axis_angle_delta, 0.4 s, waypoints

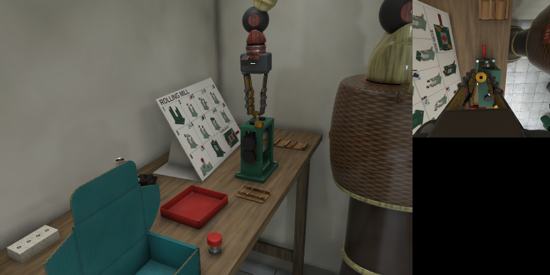R 422 124 209, -2 0 -100, -100 -6 2, 26. Camera -4 1128 490, 50 -80 -33, -85 -52 -5

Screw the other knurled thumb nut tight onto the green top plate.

position: 0.3 0.0 0.1; rotation: 0.10 -0.68 -0.72 0.4; gripper: 3.8
